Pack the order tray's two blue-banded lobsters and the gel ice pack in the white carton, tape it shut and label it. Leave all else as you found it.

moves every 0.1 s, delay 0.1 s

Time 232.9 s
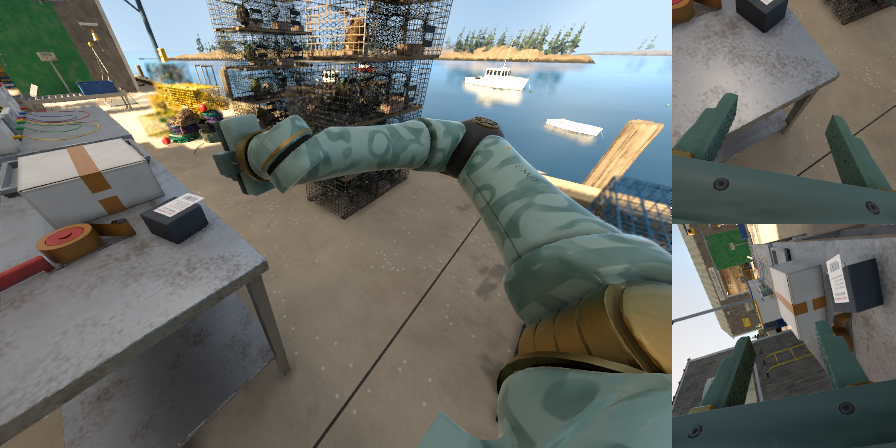C538 R446538355427524564518597484053e554532341 L412534276492564576600500510077e386515169 E460538

B519471521
B518472520
B516473518
B516473518
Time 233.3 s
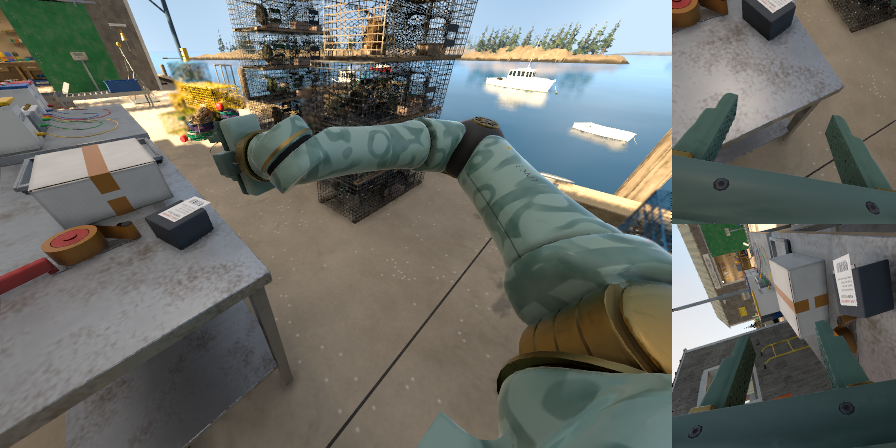C538 R446538355427524564518597484053e554532341 L412534276493564576600500510077e386515169 E460538

B516475518
B515476517
B515476516
B514477516
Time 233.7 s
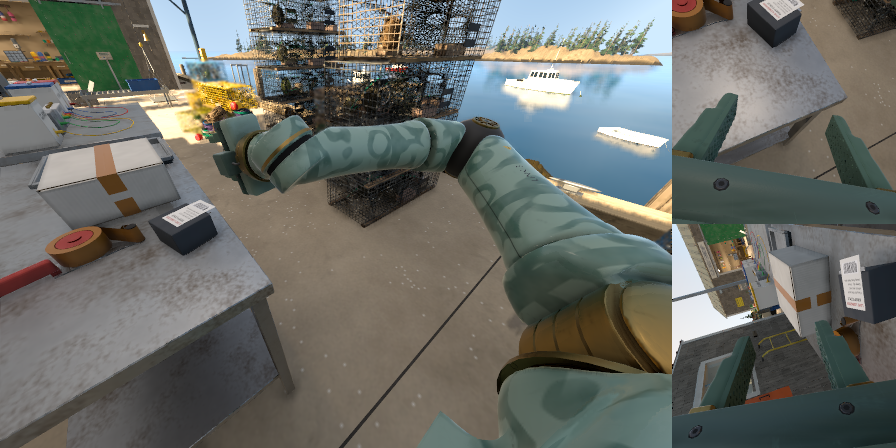C538 R446538355427524564518597484053e554532343 L412534276493564576600500510077e387515170 E460538

B513478515
B513480514
B512481514
B511481513
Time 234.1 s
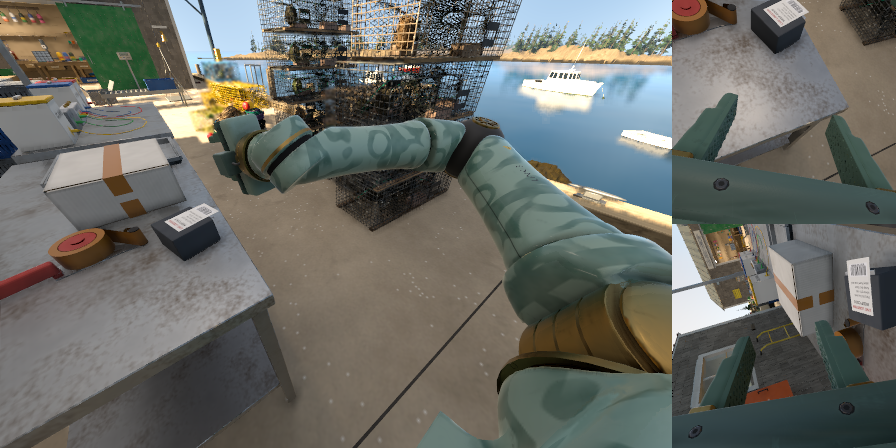C538 R446538355427524564518597484053e554532342 L412534276492564576600500510077e386515169 E460538

B511482512
B510484511
B509485510
B509486510
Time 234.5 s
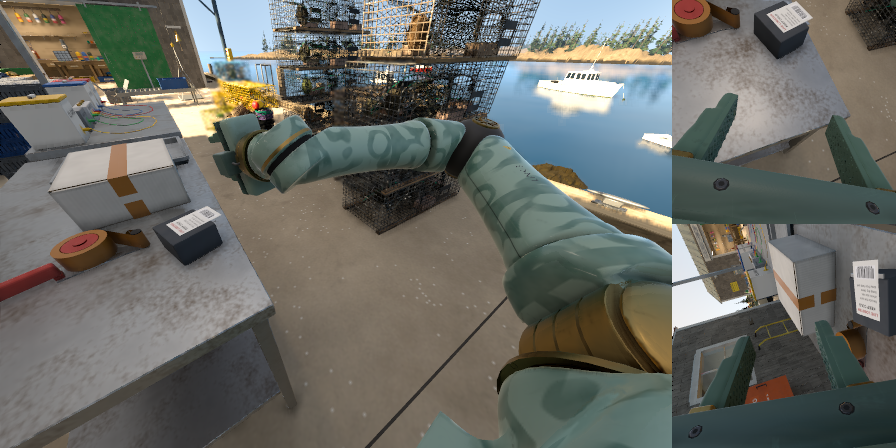C538 R446538355427524564518597484053e554532342 L412534276493564576600500510077e386515169 E460538

B508487509
B507489508
B506490507
B506491507
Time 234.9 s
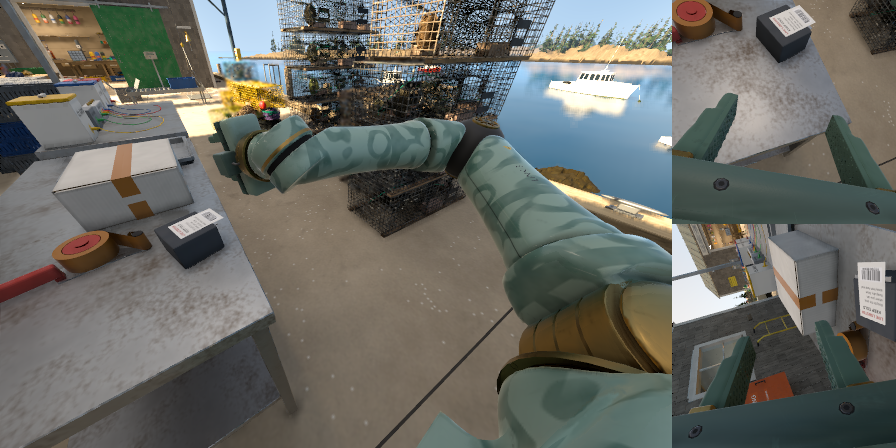C538 R446538355427524564518597484053e554532343 L412534276493564576600500510077e387515169 E460538

B505492506
B504493505
B503494504
B503495503
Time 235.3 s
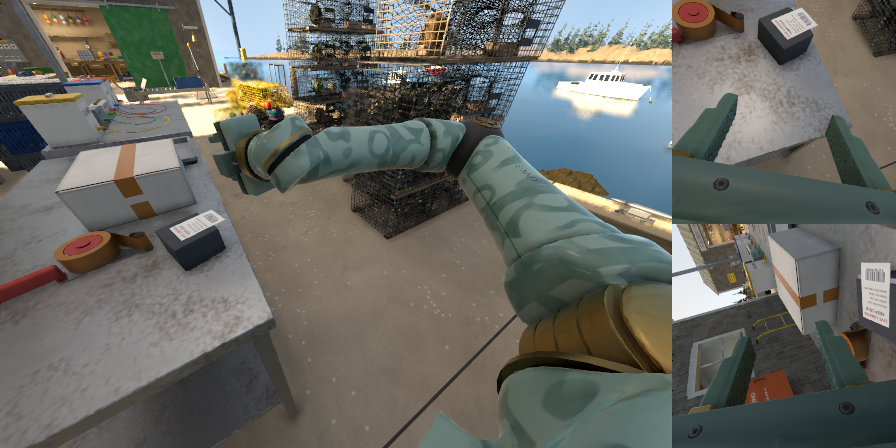C538 R446538355427524564518597484053e554532343 L412534276493564576600500510077e387515169 E460538

B502496502
hold
B501499501
hold
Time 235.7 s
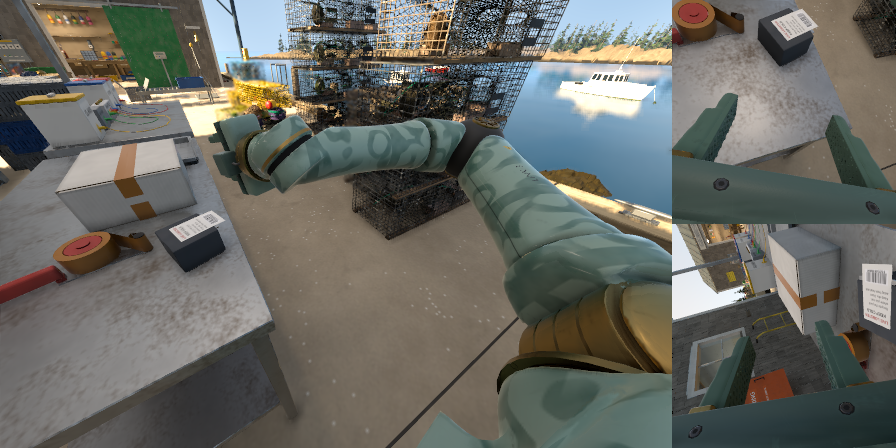C538 R446538355427524564518597484053e554532343 L412534276492564576600500510077e387515169 E460538

hold
hold
hold
hold
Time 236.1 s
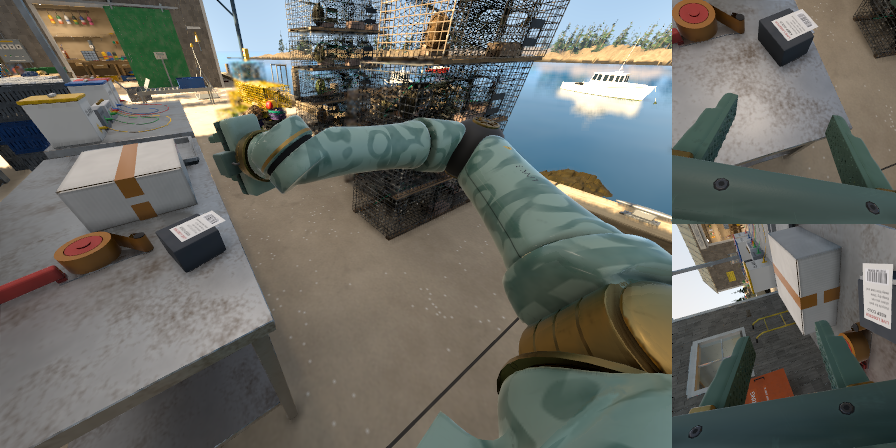C538 R446538355427524564518597484053e554532343 L412534276493564576600500510077e387515170 E460538

hold
E505500
E525500
E557500
E589500
E611500
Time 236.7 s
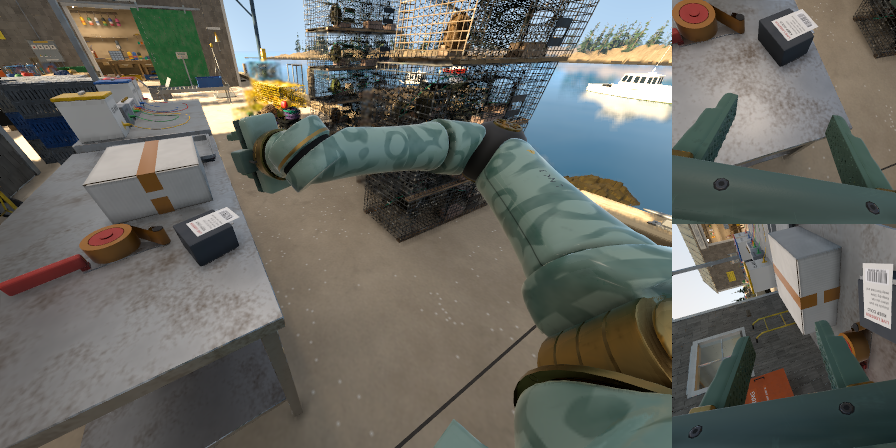C538 R458538359434524571517597483053e564532338 L416534284500564577600500500077e381515181 E465538

E615500
E601500
E571500
hold
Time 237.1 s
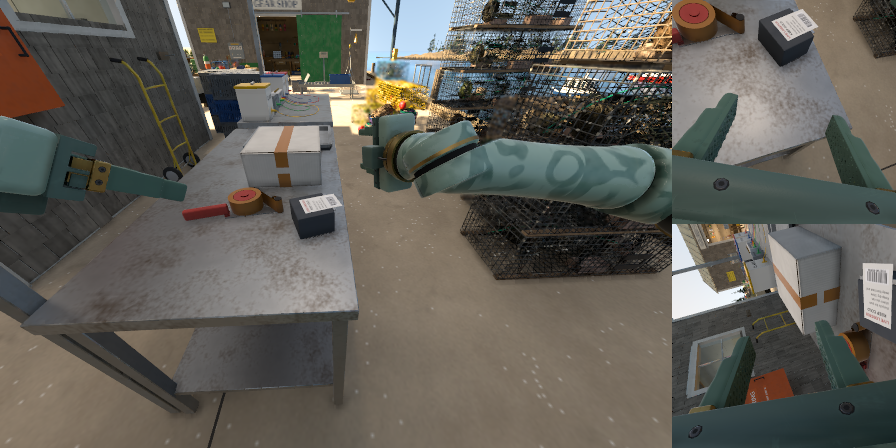C538 R521538365473524593507597477053e606532297 L449534316535564569589500455077e372515240 E492538

hold
hold
hold
hold
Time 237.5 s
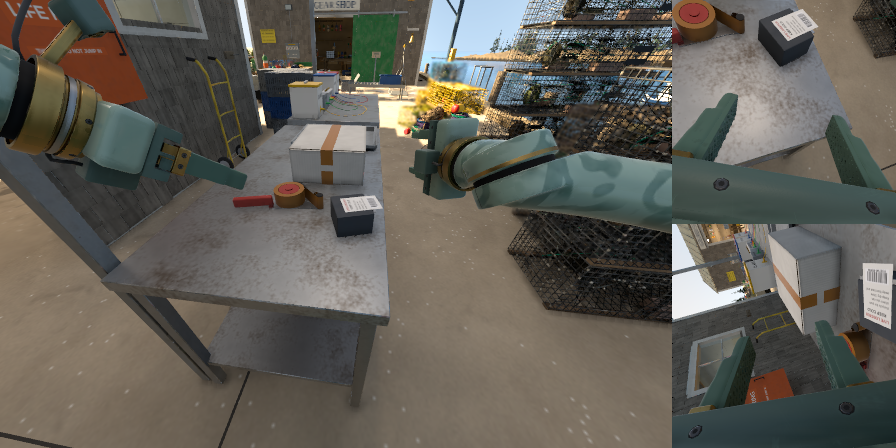C538 R539538361486524596504597476053e614532283 L461534322543564563583500444077e374515257 E500538

hold
R500502501500500500497
R499519507
R497537513500499500497
R497545517
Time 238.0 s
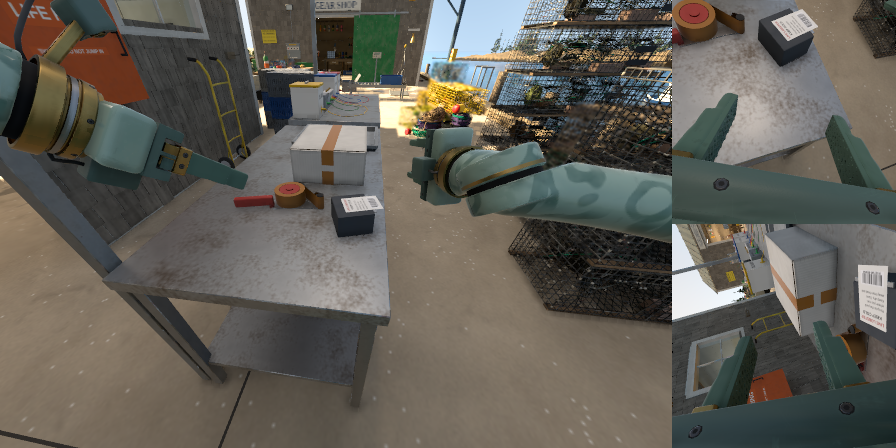C538 R539544363486524596504597476047e613534283 L461534322543564563583500444077e374515257 E500538

R497545517500499500497
R496545517500498500500e493522506
R497545517e493520505
R497546517500499501500e490522506
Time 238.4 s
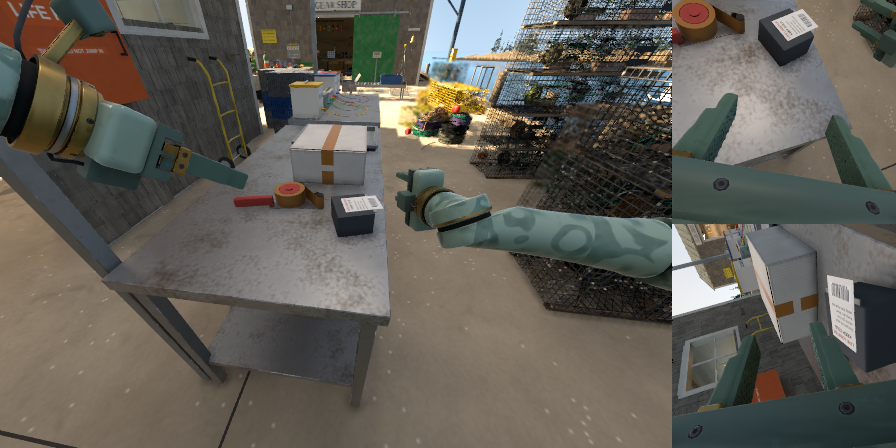C538 R537564371484524596504597476044e610545286 L461534322543564563583500444077e374515257 E500538

R497545516500499501495e489523505
R496545517500498500500e487524505
R497541516e487522505
R498526509e492513503
